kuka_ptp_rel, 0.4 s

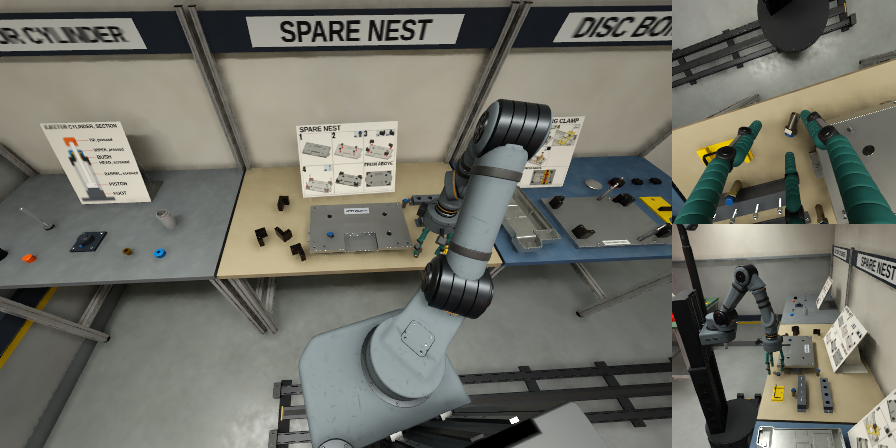R joints 60 -26 31 131 -5 21 -52, 374 -297 58, 0 0 -100, -19 98 0, 70. Torso joints 818. Base. Head -17 52. Camera 12 147 786, 59 -18 -78, -29 -96 0

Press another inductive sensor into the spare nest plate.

PTP_REL {A1 -0.14, A2 -0.04, A3 3.10, A4 1.21, A5 -0.46, A6 -5.06, A7 2.38}
